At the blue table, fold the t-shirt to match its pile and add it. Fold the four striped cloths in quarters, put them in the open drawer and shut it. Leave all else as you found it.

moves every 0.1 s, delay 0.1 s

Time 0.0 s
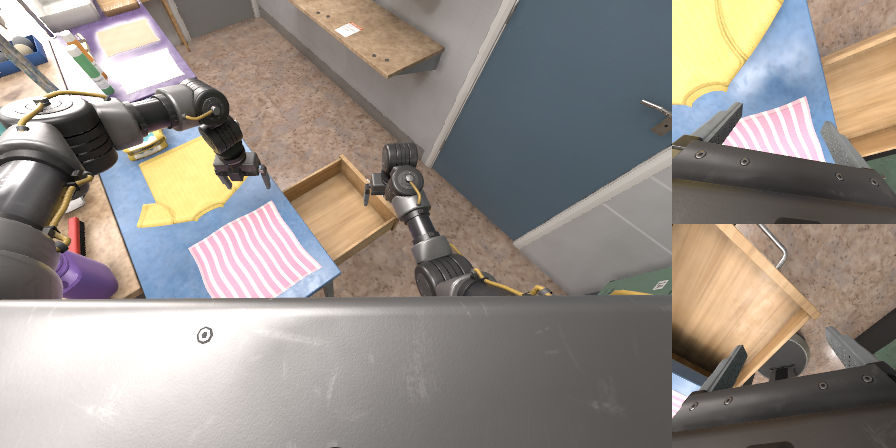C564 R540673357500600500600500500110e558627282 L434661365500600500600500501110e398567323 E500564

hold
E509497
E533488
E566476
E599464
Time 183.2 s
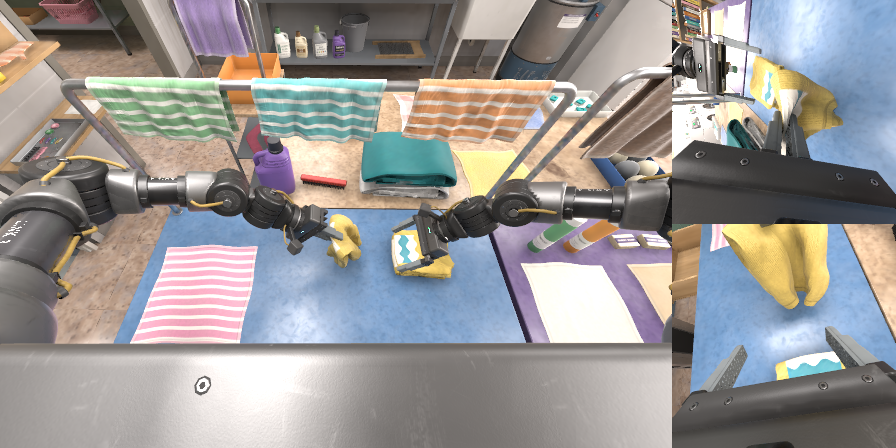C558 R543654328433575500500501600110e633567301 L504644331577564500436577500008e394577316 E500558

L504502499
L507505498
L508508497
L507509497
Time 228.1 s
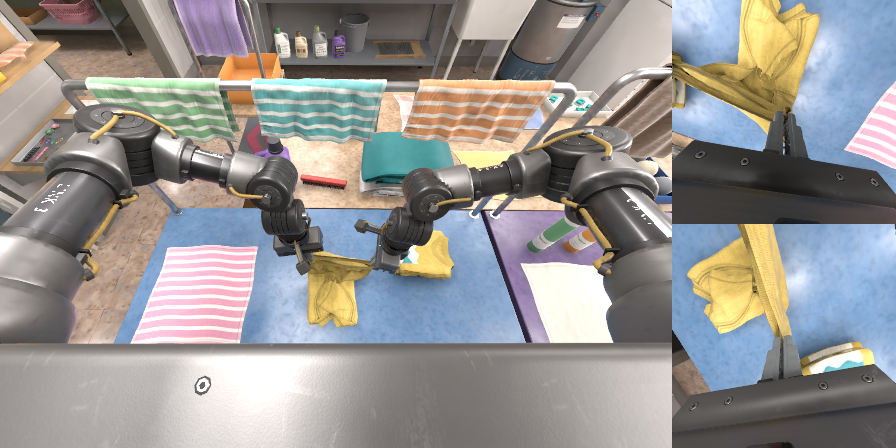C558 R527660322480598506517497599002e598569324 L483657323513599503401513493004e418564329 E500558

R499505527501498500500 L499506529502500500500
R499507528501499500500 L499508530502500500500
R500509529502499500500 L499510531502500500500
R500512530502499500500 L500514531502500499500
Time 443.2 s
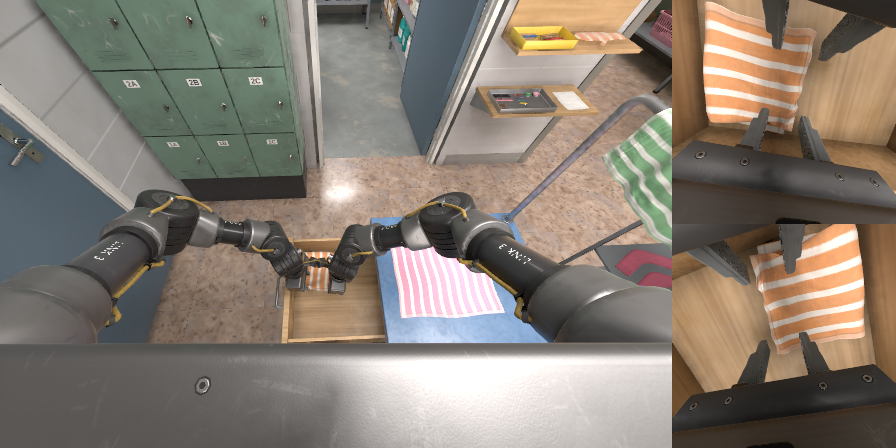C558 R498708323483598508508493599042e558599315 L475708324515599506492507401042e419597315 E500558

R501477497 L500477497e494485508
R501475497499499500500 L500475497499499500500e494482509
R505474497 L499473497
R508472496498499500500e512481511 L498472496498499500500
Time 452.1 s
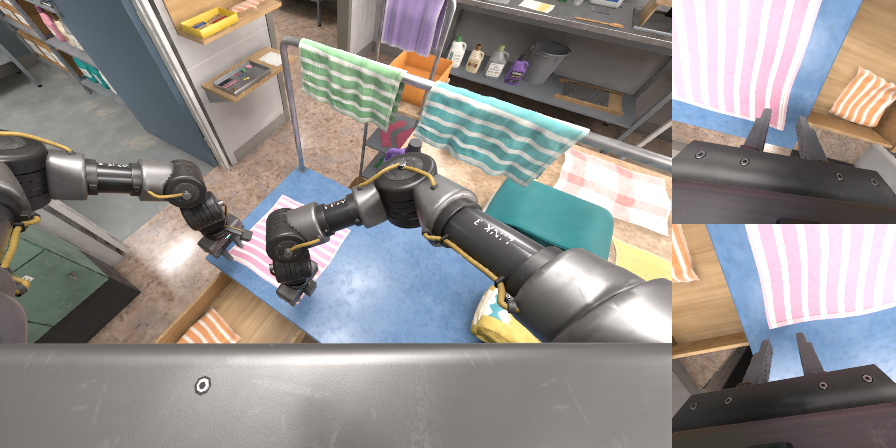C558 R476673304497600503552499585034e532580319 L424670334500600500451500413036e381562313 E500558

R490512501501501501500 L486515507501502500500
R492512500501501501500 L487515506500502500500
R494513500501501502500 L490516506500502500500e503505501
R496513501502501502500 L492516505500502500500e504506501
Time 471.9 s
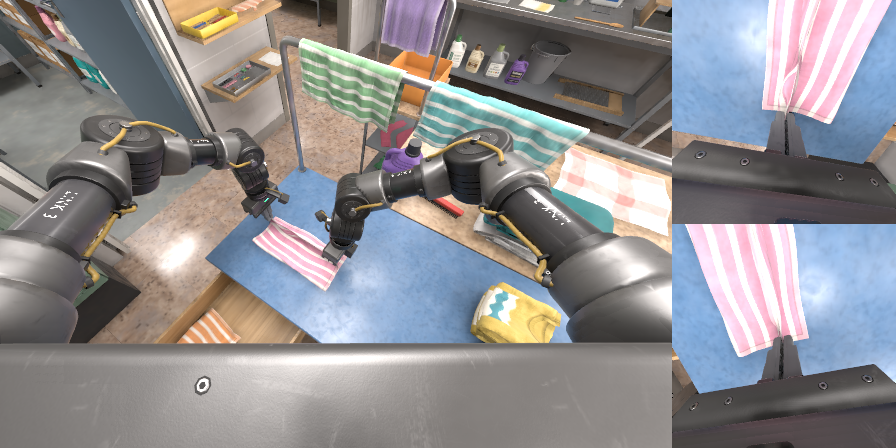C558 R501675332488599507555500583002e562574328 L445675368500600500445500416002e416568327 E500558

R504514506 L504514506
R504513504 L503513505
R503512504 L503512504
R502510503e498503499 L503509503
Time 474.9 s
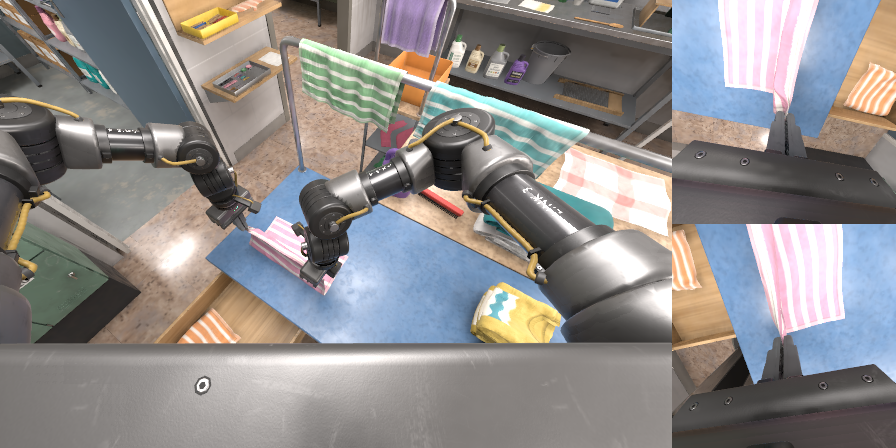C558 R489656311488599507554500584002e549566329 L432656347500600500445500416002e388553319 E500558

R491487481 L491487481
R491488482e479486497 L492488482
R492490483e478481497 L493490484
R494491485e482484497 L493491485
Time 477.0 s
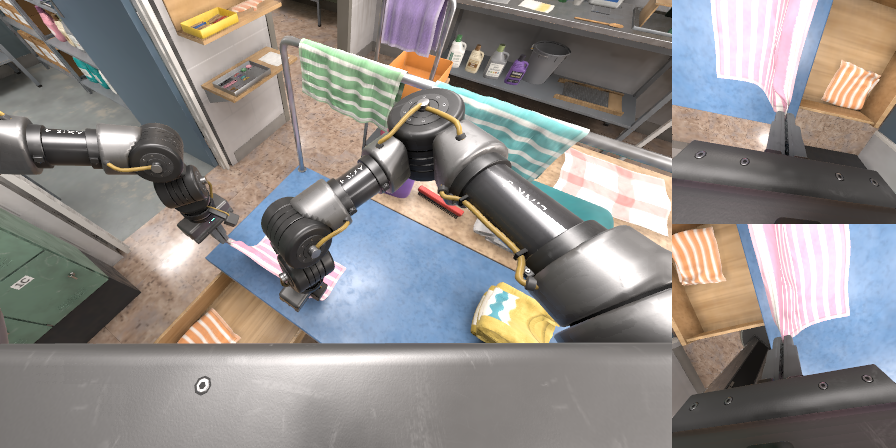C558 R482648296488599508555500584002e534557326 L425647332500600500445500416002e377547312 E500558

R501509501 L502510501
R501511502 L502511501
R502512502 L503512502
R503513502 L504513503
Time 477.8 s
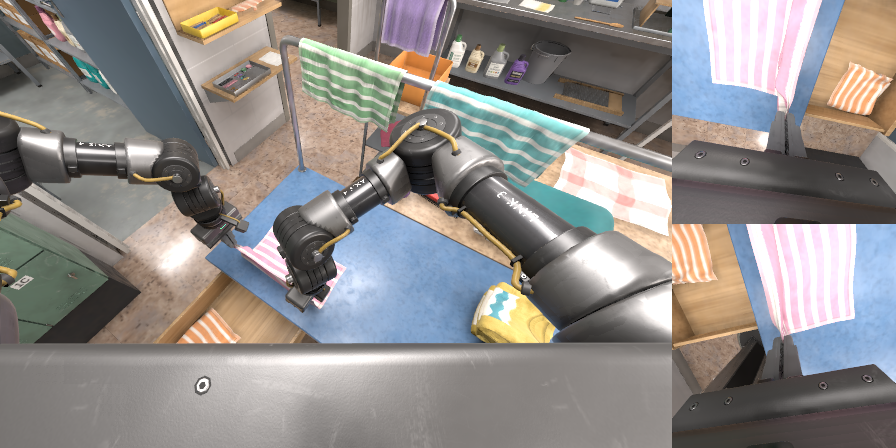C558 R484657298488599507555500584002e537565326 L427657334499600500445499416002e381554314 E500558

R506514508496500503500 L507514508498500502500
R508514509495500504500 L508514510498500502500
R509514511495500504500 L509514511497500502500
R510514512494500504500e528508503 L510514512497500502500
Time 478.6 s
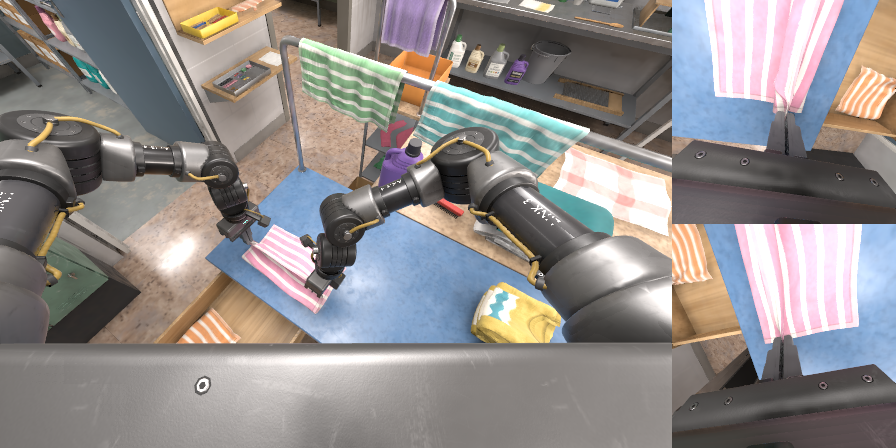C558 R490669306479598493554517582002e556574328 L434669343494599491445490417002e397562322 E500558

R510514512493500505500 L509514512496500503500
R510514513493500505500 L509514512496500503500
R509514513493500505500 L509514513495500504500
R508512512493500504500 L509512513495500504500
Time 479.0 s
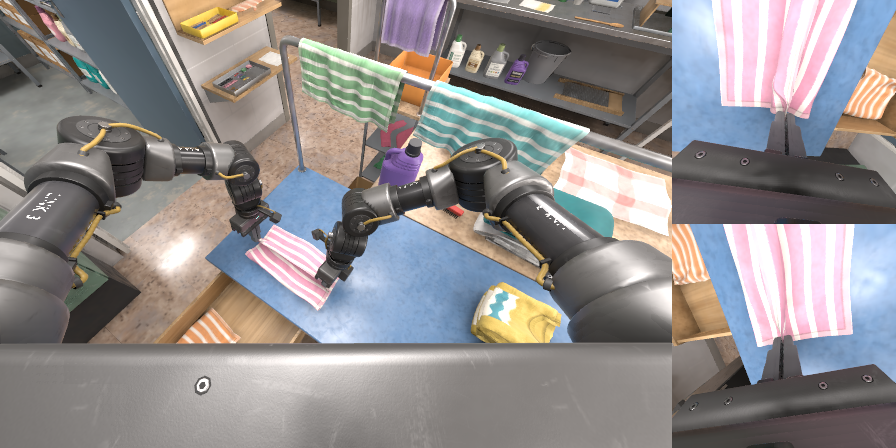C558 R494675311473595484553529580002e566578327 L438675348490598485446482418002e409567326 E500558

R509511512494500504500 L509511512496500503500
R508509512496500503500 L509508513
R509507513 L508507512499500501500
R508506512 L507506512
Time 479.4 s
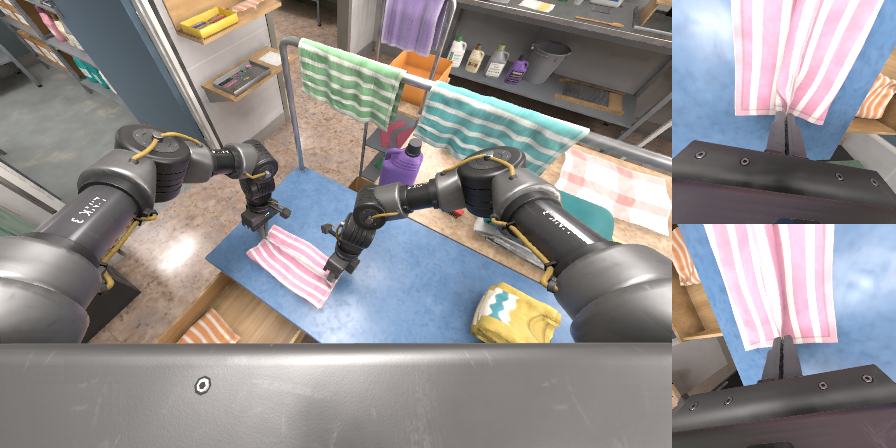C558 R497679317468592477551537578002e570581325 L441680353487597480447476419002e424572328 E500558

R508505511 L507506512
R507505511 L507505511
R507504511 L508504511
R507503510e500497501 L507504510
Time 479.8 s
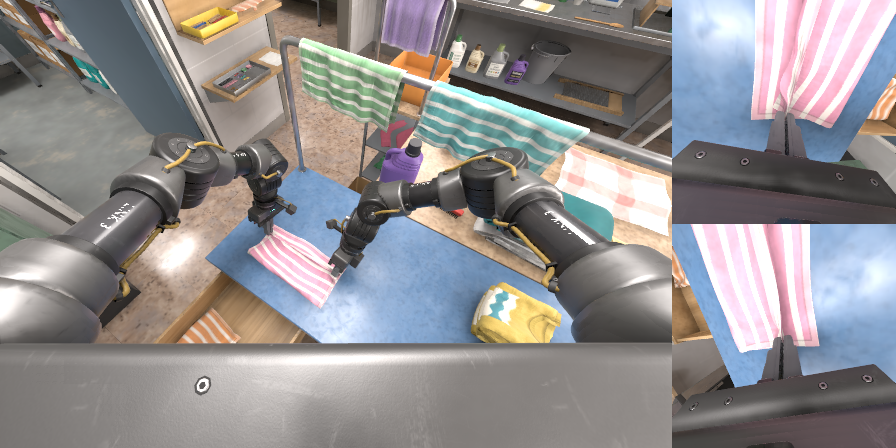C558 R501682322468592477551537578002e572582325 L445682358487597479447475419002e435576327 E500558

R506502509e500497501 L506503509
R505502507e500498501 L505502507
R504502506 L504501507
R503501504 L503501504
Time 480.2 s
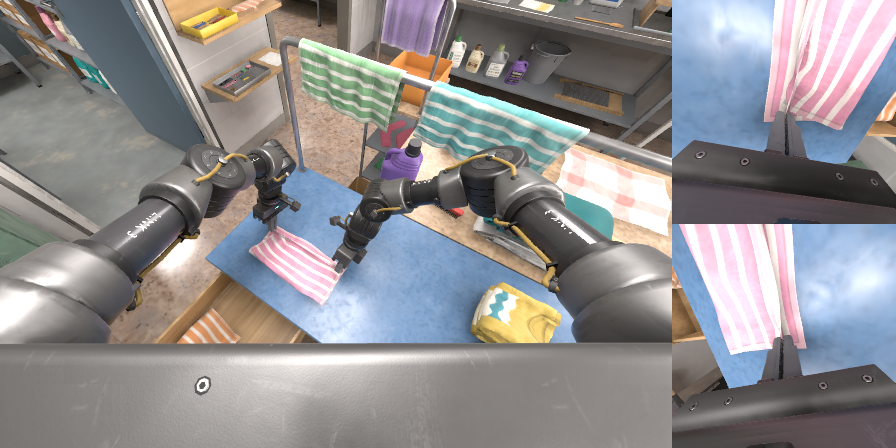C558 R503683325468592477551537578002e572581325 L447683362486597480447475419002e445581325 E500558

hold
hold
hold
hold
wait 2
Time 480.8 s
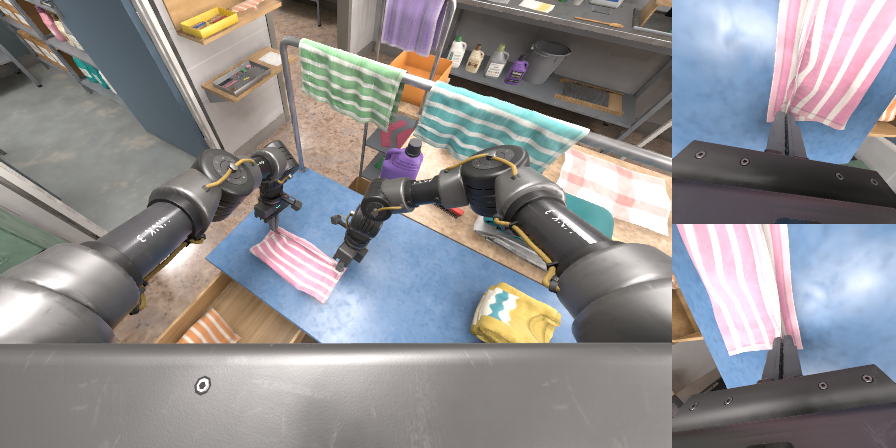C558 R504683326468592477551537578002e572581325 L447683363486597480447476419002e448582324 E500558

hold
R500499500500500500514 L500500500500500500514
hold
hold
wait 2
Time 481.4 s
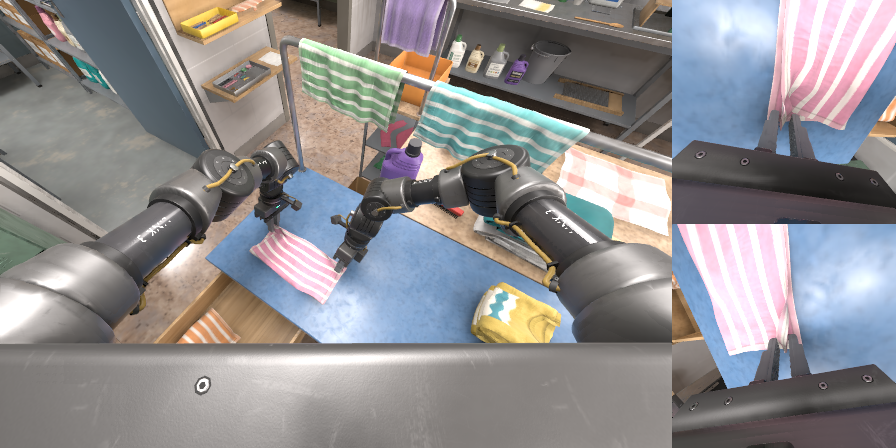C558 R504683326468592477551537578016e572581325 L447683363486597480447476419016e448582324 E500558

hold
R500500500500500499500 L500500501
R501501503503499496500 L502501503503500498500
R503501505506499493500 L504501506505500497500
R504501506507498491500 L505500510506500496500
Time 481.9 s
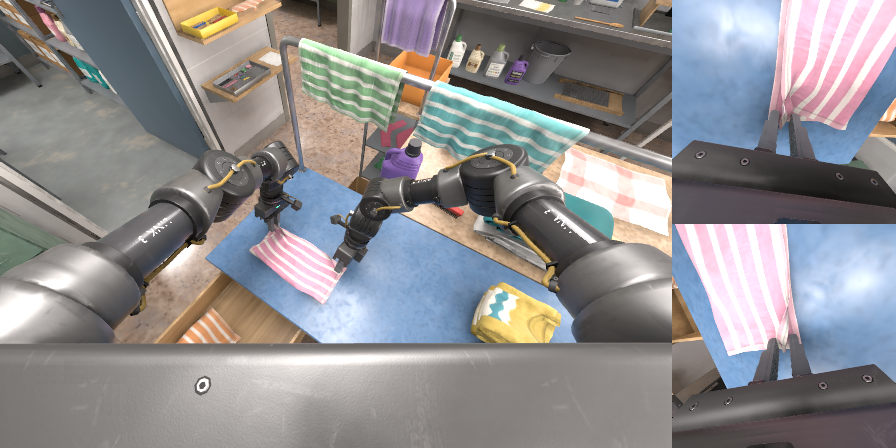C558 R504683326470593478551535578016e571580326 L448684363487597481447477419016e447582324 E500558

R504501506507498491500 L507500511506500496500
R505501508507498491500 L508499511506500496500
R506500508507499491500 L509499511506500496500
R506499509507499490500 L507497508505500496500
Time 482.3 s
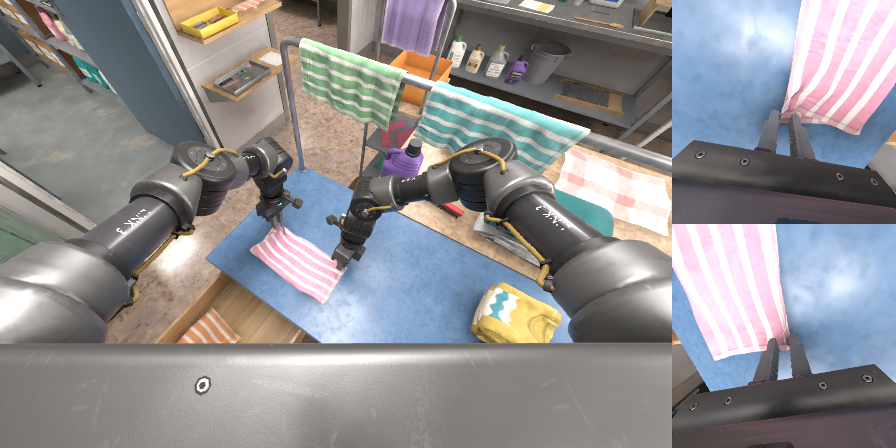C558 R506684329482598487553520582016e566578327 L451684367492599489446487417016e441580326 E500558

R506499508507498490500 L506494505505500496500
R504498507507498491500 L507490502506500496500
R503496506506497492500 L508487500506499496500
R503493504503494495500 L509486497503496497500
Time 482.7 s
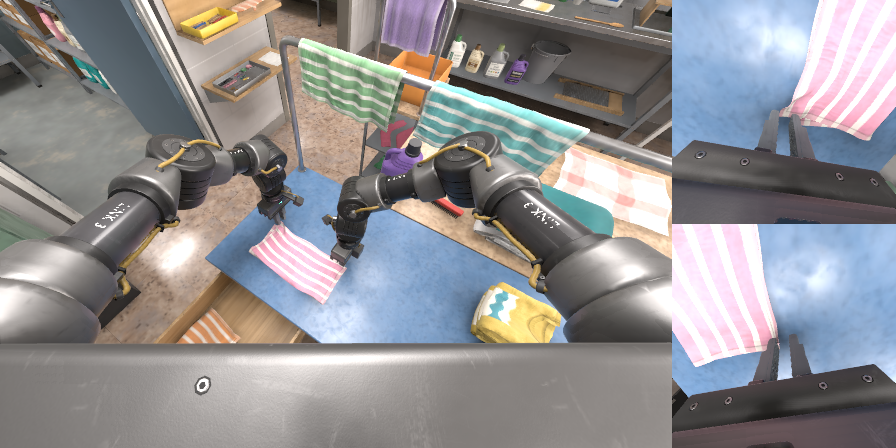C558 R508683332496600497553505585016e558575327 L453681370498600497445496416016e432576327 E500558

R503490503501490498500 L509487495501493499500
R503489502500488500500e499486504 L508489493500492500500
R502489502500489500500 L506490492500492500500
R500489500500489500500 L505490491500491500500
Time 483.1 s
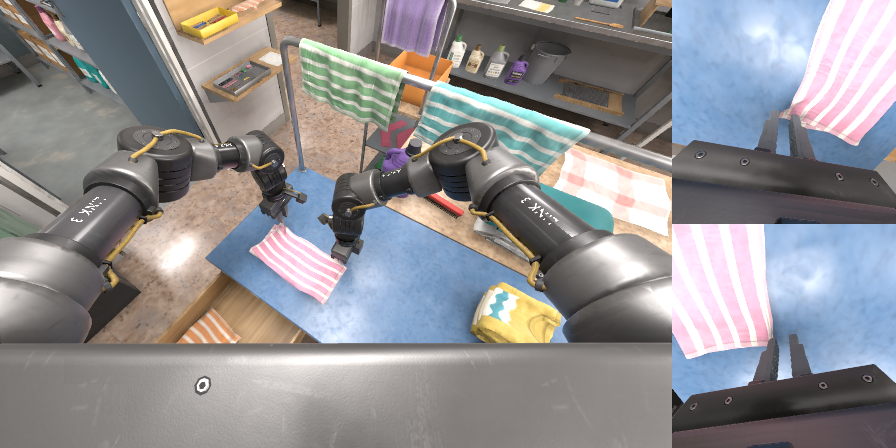C558 R509680334500600500542500591016e556571328 L457676368500600500452500412016e425573328 E500558

R499490498500488500524 L504491490499491500524
R500491497500488500500 L503492489499491500500
R500492495500489500500 L504492488500492500500
R500492495500489500500e503497501 L504493487500492500500
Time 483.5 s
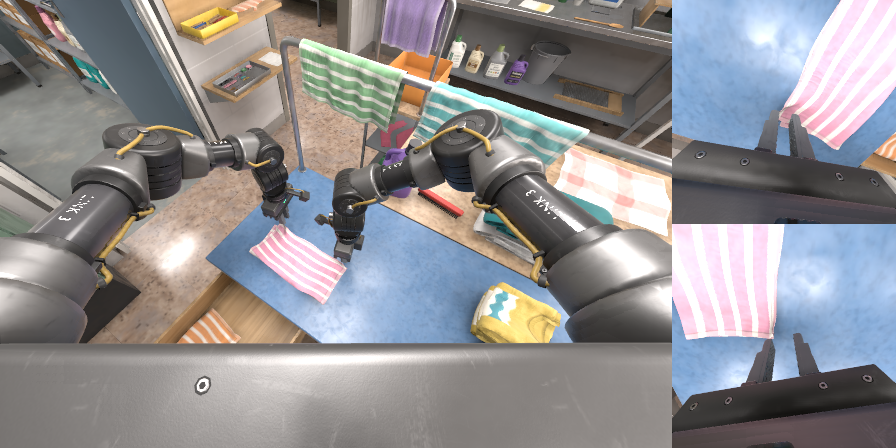C558 R509676333500600500526500596034e556567329 L459673364500600500464500407017e422571328 E500558

R500492494500489500500e504499501 L503493487500491500500
R499493493500489500500e504498501 L501494486500491500500e490497499
R498493492500488500500 L501495486500491500500
R499494492500488500500 L500495487500491500500
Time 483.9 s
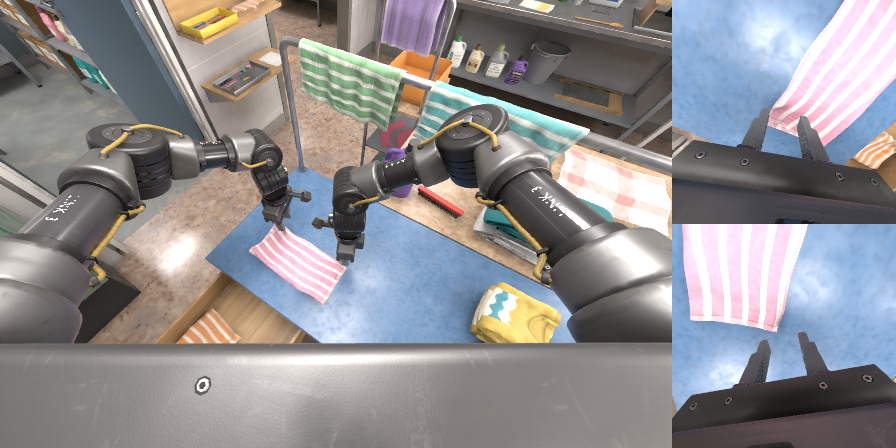C558 R509672331500600500511500599040e557566330 L460670359500600500475500403040e417570327 E500558

R499496493500490500500 L501497488499493500500
L500498493500496500500
R500499499500498500500
hold
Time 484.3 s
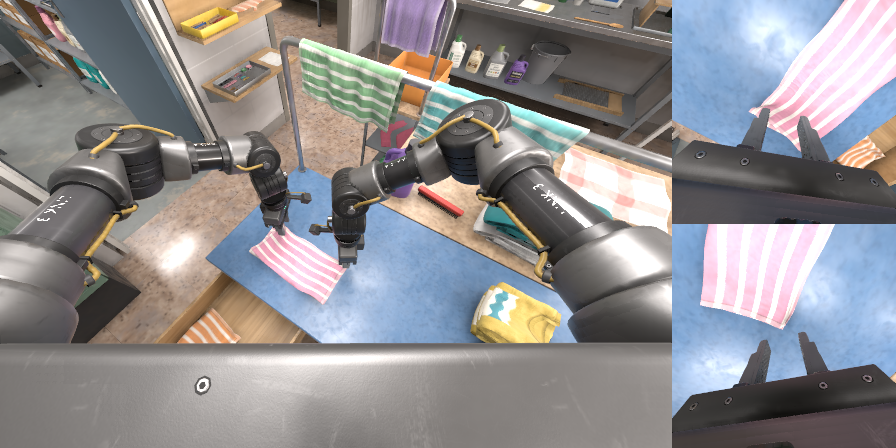C558 R508671329500600500498500600040e557564330 L460668354500600500485500401040e415570327 E500558

hold
R499501500499495501500 L501500495500495499500
R499501499499489502500 L501499489501489498500
R499502499499487502500 L500499484501486497500
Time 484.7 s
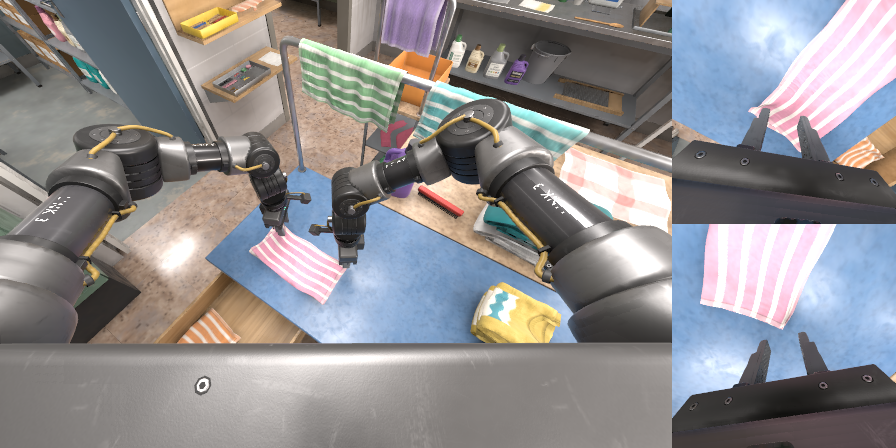C558 R508671328500600499495501600040e557564330 L460668354500600500488501401040e414571326 E500558

R498503499500487502500 L500499482501486497500
R498504499500486502500 L501500480501486497500
R498504499500486503500 L503500479502486498500
R499504499499486503500e506507499 L504500476502485498500
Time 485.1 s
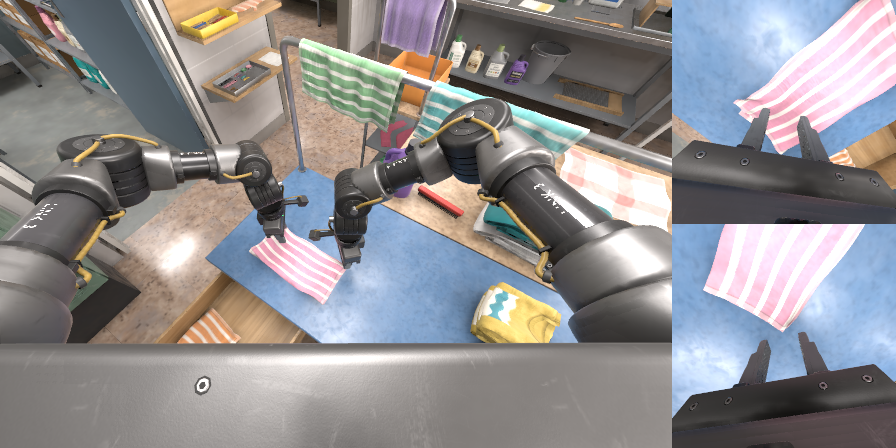C558 R508672328497600499475501597040e557564330 L460668347504600503508503400040e407573324 E500558

R499504499499487502500e506507499 L505499475502486498500
R499504499500487502500 L506499475501486497500
R498505498500487502500 L508500475501486497500
R498506498499486502500 L511500476501486497500e500507497
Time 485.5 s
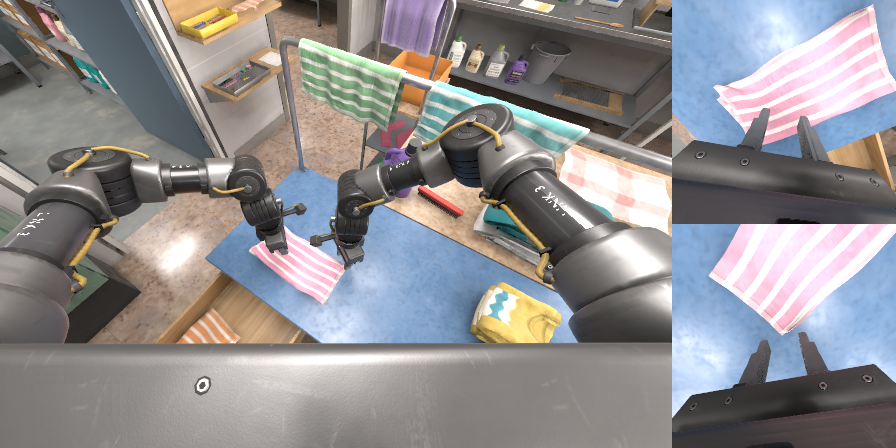C558 R507674328494600497457500590040e559566330 L462668337506600507528505404040e402577320 E500558

R498506499499486502500e503508498 L513500476501486498500
R498506499500487503500e505510498 L516501477501486498500
R499506499500487503500e505509498 L519502477502486498500
R499506499500486502500e500504499 L522504477502486497500e518511501
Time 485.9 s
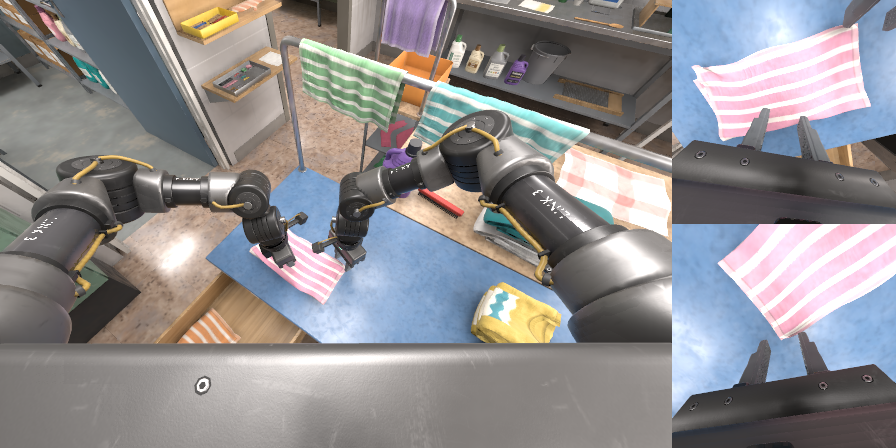C558 R506676327492600495441499580040e560568329 L467668327508599510547505412040e404580320 E500558

R499506499499486502500 L522506476501486497500e523505505
R498506499499487502500e500506498 L522507477501486497500e526506505
R498506499499487502500e503510497 L523508478501486498500e528511503
R499506499500488502500 L522509481501486498500e529511502
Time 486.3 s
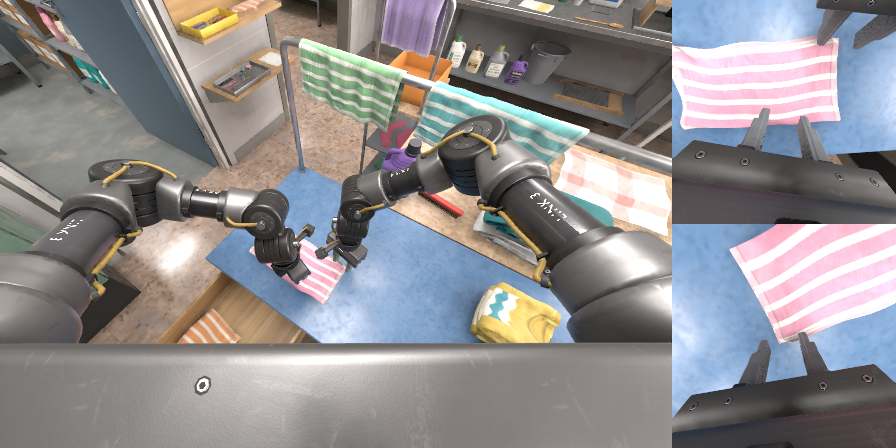C558 R506679327490599492426498567040e560570329 L476670318510599514564505423040e413584321 E500558

R500506499500489502500 L521510483502486498500e529507503
R499505499 L518510485502486497500e526508500
R499505499 L515510488502486497500
R499505499500500500500 L513512491501490498500
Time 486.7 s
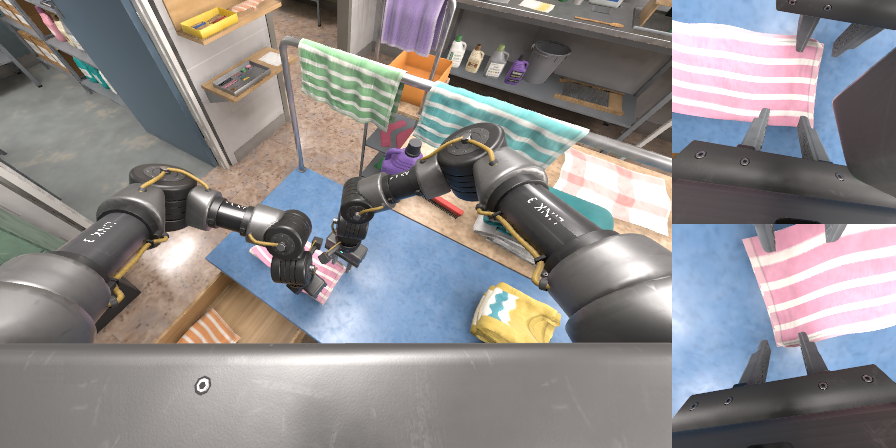C558 R505681327489599490417496556040e559573328 L484674310510598518578504438040e424588321 E500558

R499504500 L513513493500495499500
R499504500 L511514496500498500500
R500504500 L510514497
R500503499 L508513498
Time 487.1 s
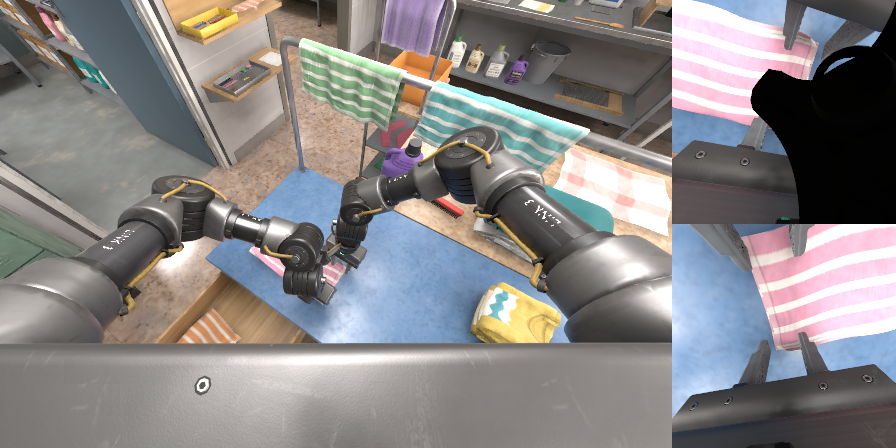C558 R505683327489599490417496556040e559574328 L490679307509598520584503446040e430593319 E500558

R500502499 L507511498e502511493
L504506499e500509494
L501502500
hold
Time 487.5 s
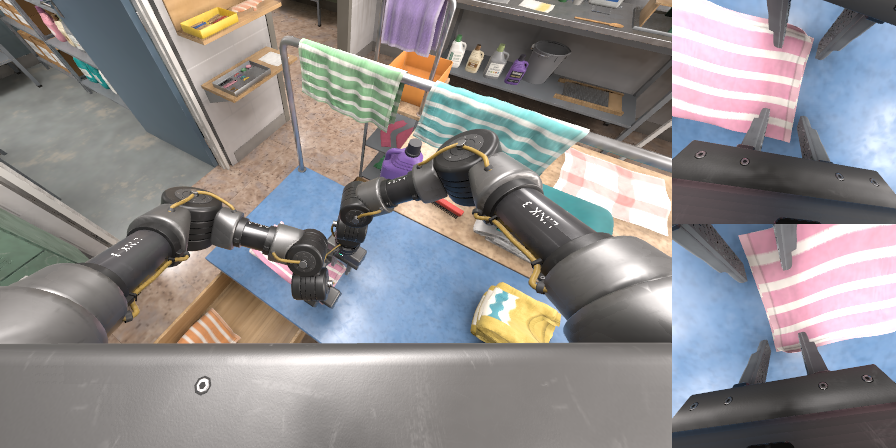C558 R505684326489599490417496556040e559575327 L493684307509598520584503446040e432597317 E500558

hold
hold
R500501500 L500500500
R500502500 L500501500
R499503500 L500503500
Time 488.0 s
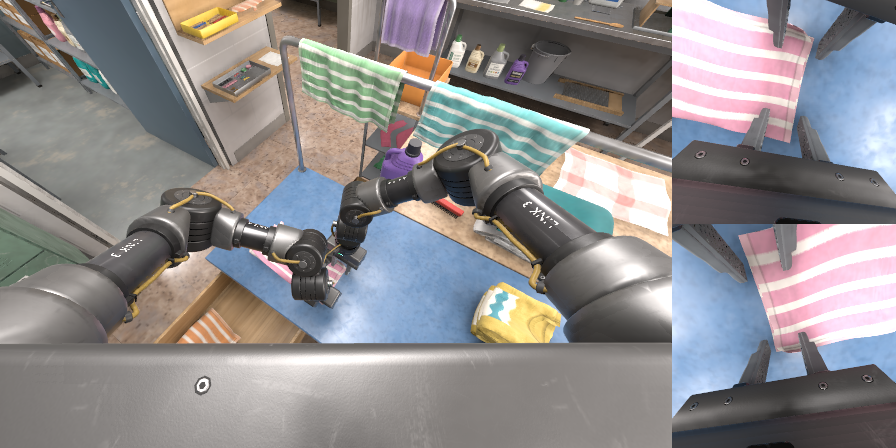C558 R505684327489599490417496556040e559575327 L492684307509598520584503446040e431597316 E500558

R499503500 L501503500
R500503499 L500503501
R500503499 L500502501
R500503500 L500503501
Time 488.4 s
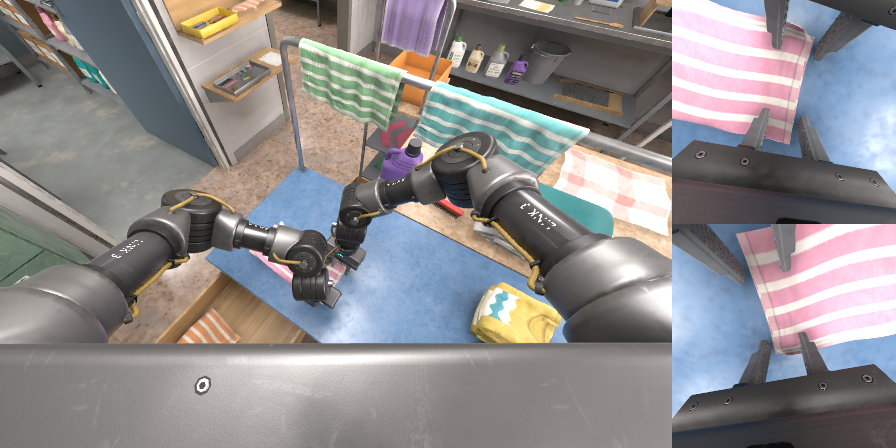C558 R505685326489599490417496556040e558576327 L493685307509597520584503446040e431598316 E500558

R499503500 L501503500
R500503500 L500503500
L500502500
L500503501
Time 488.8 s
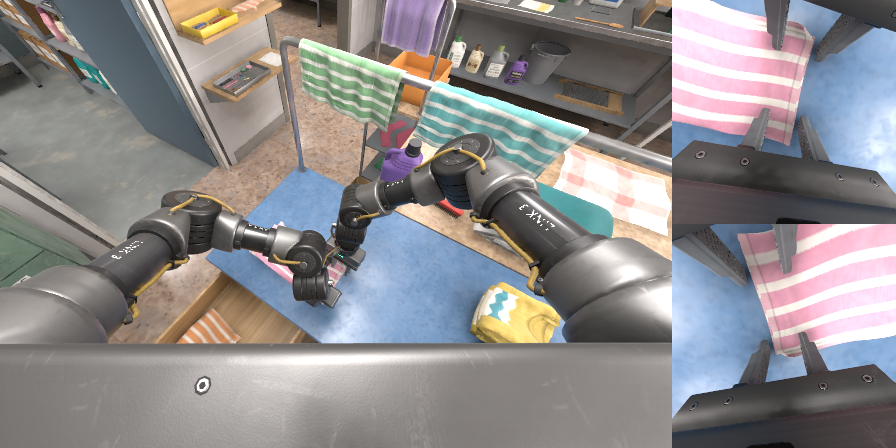C558 R504686327489599490417496556040e558577327 L493686308509597520584503446040e431599316 E500558

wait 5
L500502501
R500503500500500500496 L500502501500500500497
hold
hold
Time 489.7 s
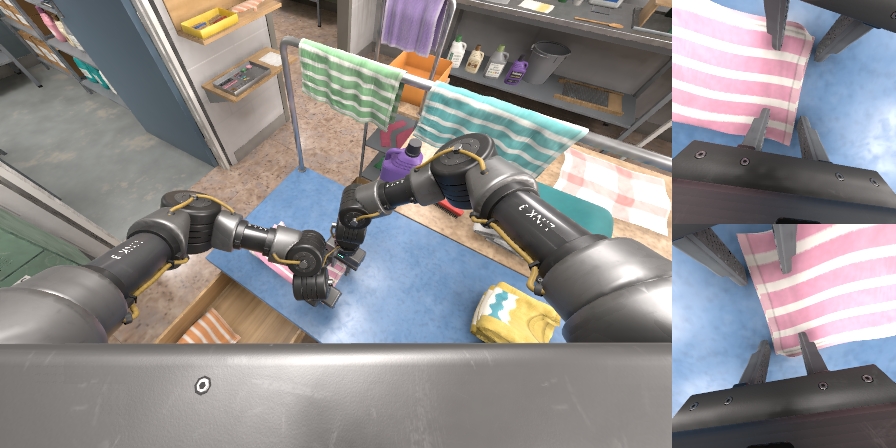C558 R504686327489599490417496556040e558577327 L493686308509598520584503446037e431598316 E500558

R499502500500500501496 L500503500500500500497
hold
R500503500499500500500
R500503500499500500496 L500502500500500500497
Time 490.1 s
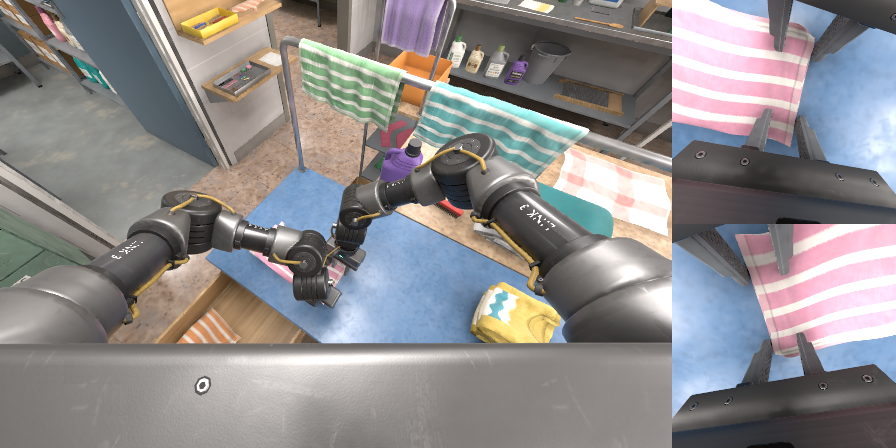C558 R504686327489599491417496556035e558577327 L493686308509597520584503446034e431598316 E500558

hold
R501503499500500500497 L500503500500500500497
hold
R501503499499500499496 L500503500499500500497
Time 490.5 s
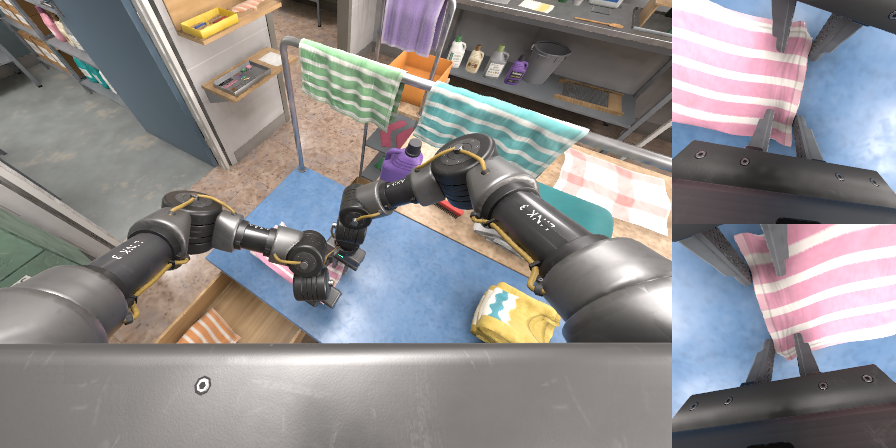C558 R504686327488599491417495556028e558577327 L493686308509597521584504446029e431599316 E500558

L500502500
L500502500500500499497
L500503500500500499500
R501503500500500500496 L500503500500500500497
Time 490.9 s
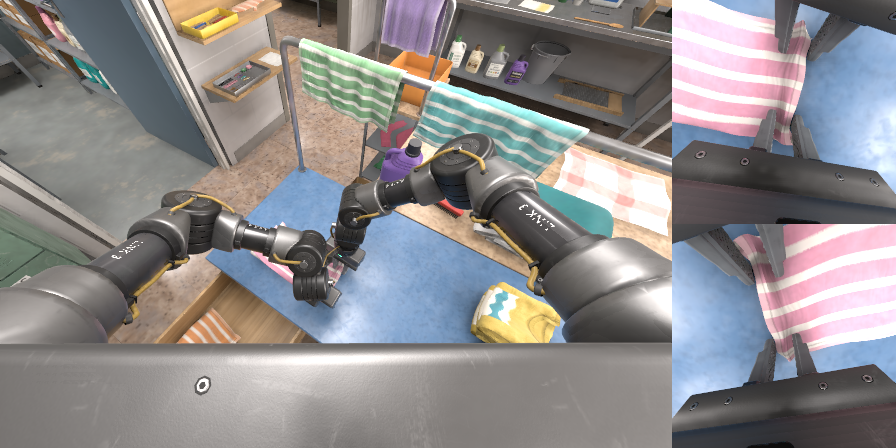C558 R504686327489599490417496556024e558577327 L493686308509597521584503446023e431599316 E500558

hold
R502503499499500500497 L501502500499500500497
hold
R501503500499500499496 L500503500500500499497
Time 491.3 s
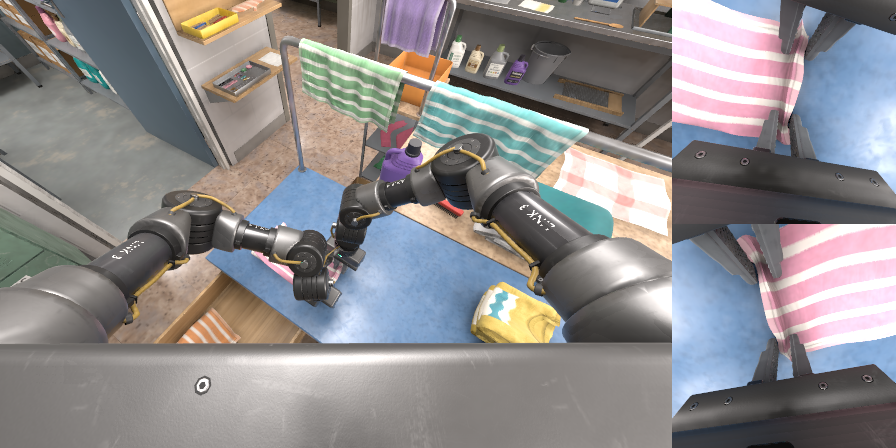C558 R504686327488599490417496556018e558577327 L493686308509598520584504446018e431598316 E500558

L500503500500500499500
L500503499500500500497
R501503500500500500500 L500502500499500500500
R501503500500500500496 L500503500499500500497
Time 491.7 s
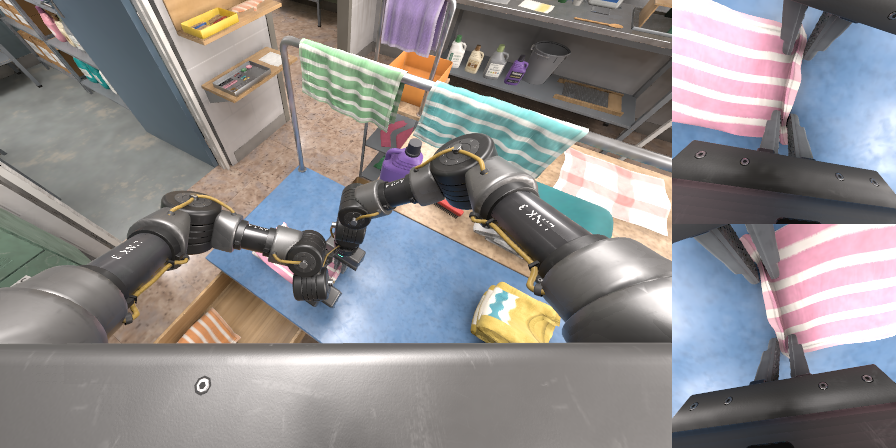C558 R504686327489599490417496555014e558577327 L493686308509597521584504446012e431599316 E500558

hold
R502504499499500500497 L501503499500500500497
hold
R502503499500500499497 L500502500
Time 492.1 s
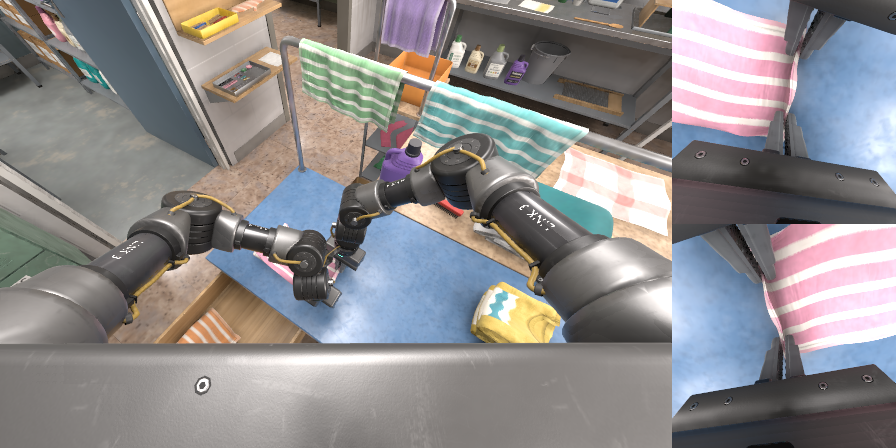C558 R504686327488599490417496555006e558577327 L493686308509597521584504445005e431599316 E500558

R501503500500500499500 L500503500
hold
R500503500
hold
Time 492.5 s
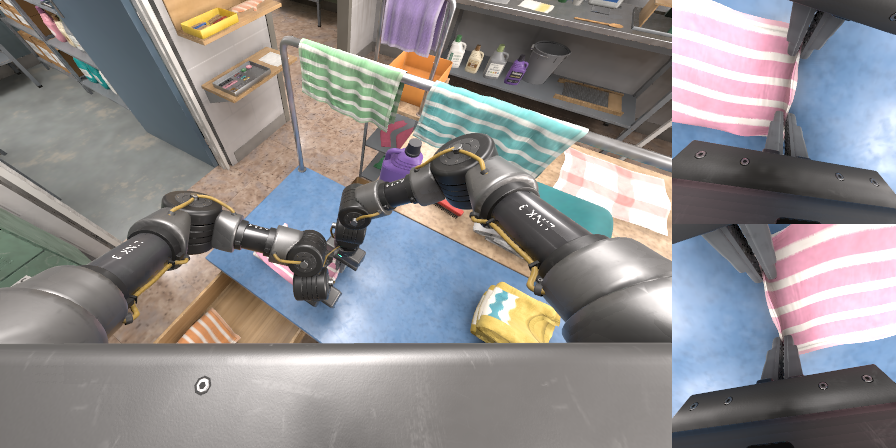C558 R504686327489599491417496555003e558577327 L493686308509597521584504445005e431599316 E500558

R500503500499500500506
L500502500
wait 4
R499496501 L499495500499500499500
R498488501500501500500 L497488501
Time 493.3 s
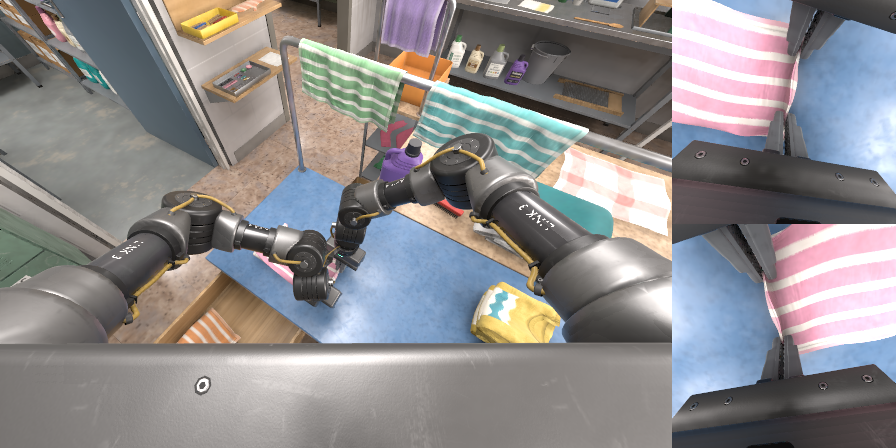C558 R504686327489599490417497555003e558577327 L493686308509597520584504445005e431599316 E500558

R498482502 L496483502499501499500
R498480501499501499500 L496481502
R497479500 L496479501499501500500
R497478501499501499500 L496478501499501499500e500477513
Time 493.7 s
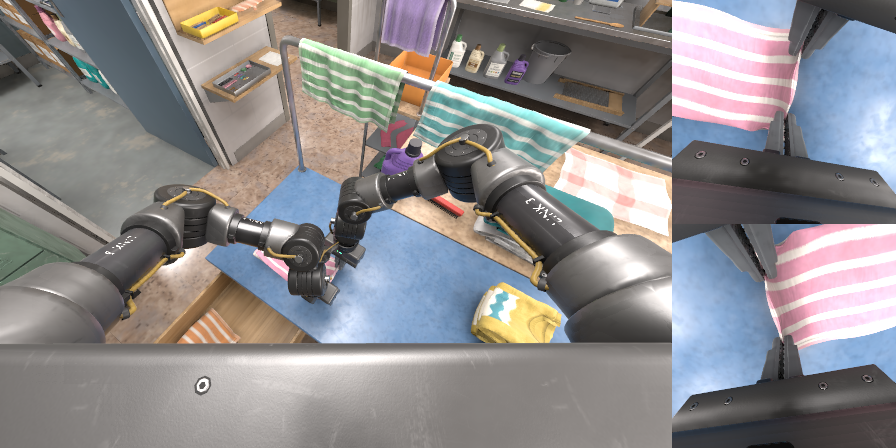C558 R504680326489599490417497556003e559572328 L492680308510598519583502445004e429595318 E500558

R498477501 L496477501499501499500e502471516
R498475501499501499500 L496476502e504467517
R499475500 L497475501499502500500e504468515
R500474499499502499500 L497474500499503500500e502469514
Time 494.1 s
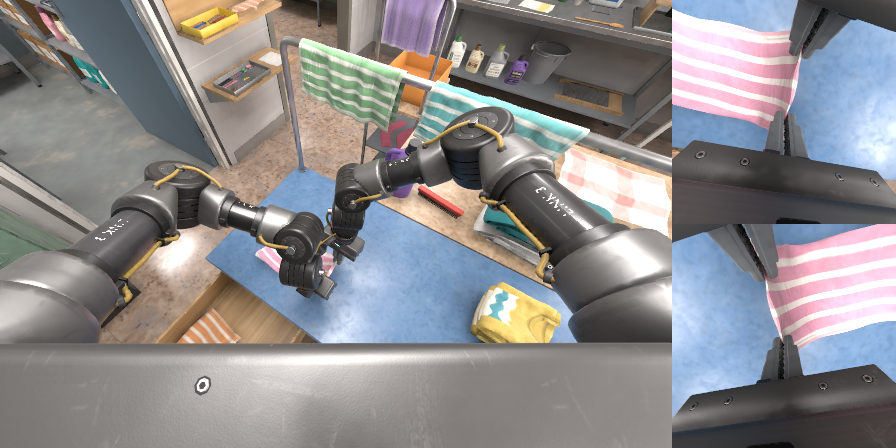C558 R502670327490599489418498557003e559566330 L490670309512598518583500444004e430585323 E500558

R500473498499504500500 L497473500499505500500e502469512
R501472498499507500500 L497473500499507500500e503464512
R501472498500508500500 L498472501499508500500e501466510
R502472497500508500500 L498471501500508500500e499471507
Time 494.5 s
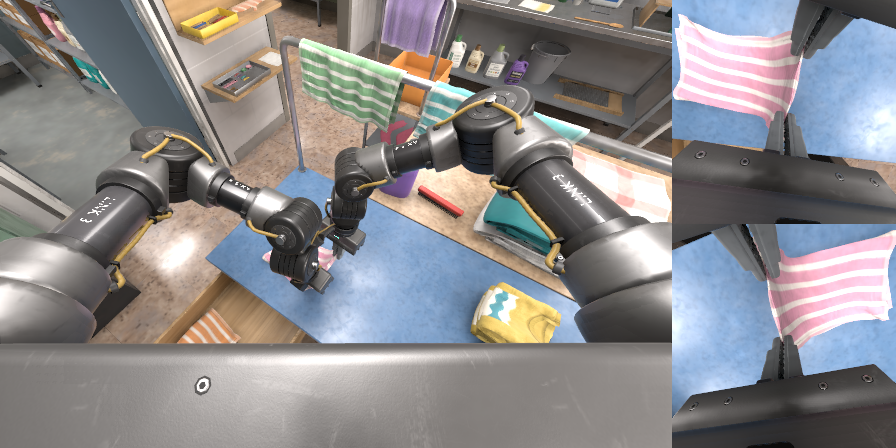C558 R502659326490599488422499562003e562558332 L489659309513598516579500438004e431571329 E500558

R502471497500508500500 L497471501500508500500e498468506
R503471497499508500500 L497472501500508500500e499462507
R502473497499508500500 L497473501500508500500e498464505
R503473497500509499500 L497472502500509500500
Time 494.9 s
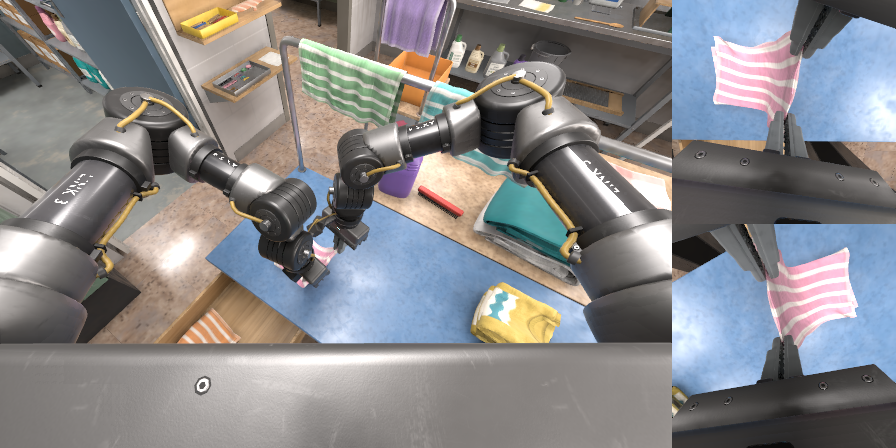C558 R503647325488599489429499571003e566551332 L488647310515598515571499430004e430557332 E500558

R503473497500509499500 L497473503499509500500
R502473496500510500500 L496474503499510500500
R502475496499511500500 L497475502500512501500
R504475496499512500500e509482499 L499475502500513501500
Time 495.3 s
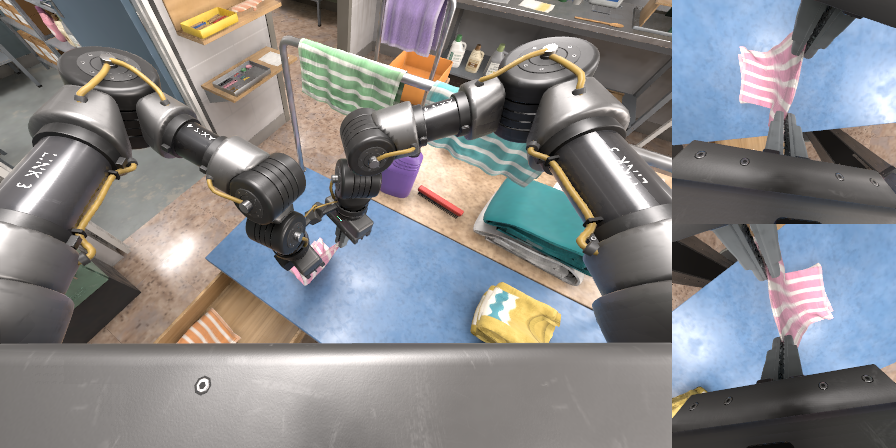C558 R504636324487599491439499579003e569544333 L486636311517598512561499421004e427546332 E500558

R505476495500513500500e509481499 L500476502500513501500
R505477494500513501500 L500477502500512500500
R505479494500512501500 L500478501500512500500
R505479494499511500500 L500479502499511500500
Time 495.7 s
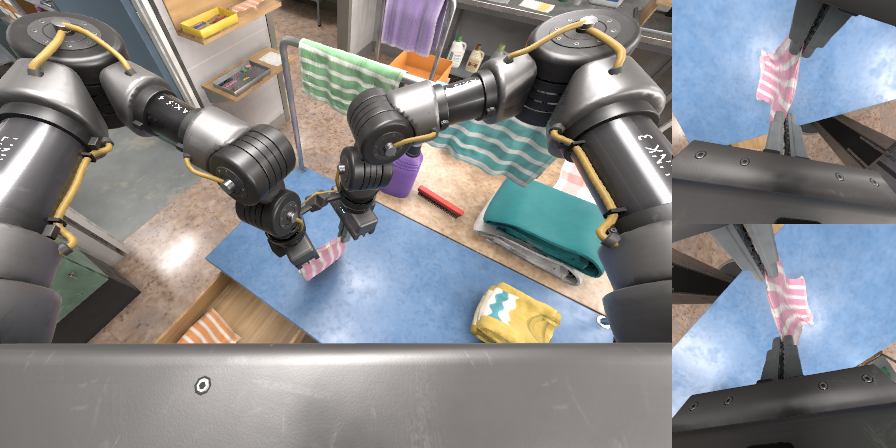C558 R506626322485599493454499589003e573537332 L486626312518598509546500411004e423537332 E500558

R505481494499511500500 L501481502499511501500
R505482495500511500500 L501482502500510501500
R505484494500510500500 L502483501500510501500
R505484494500509500500 L502485501500509500500
